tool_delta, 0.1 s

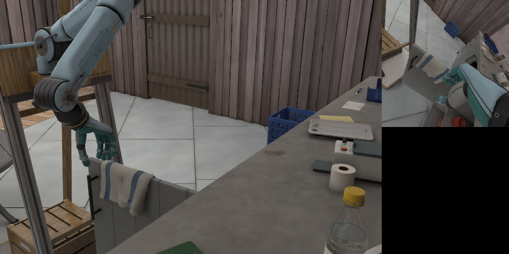R -265 446 973, 0 100 0, 50 0 86, 37, tips 15 21 124, 21 73 125, 4 73 126, -13 73 121, -27 75 109. Camera 1430, 0 34 94, 100 0 0

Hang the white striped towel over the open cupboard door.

done
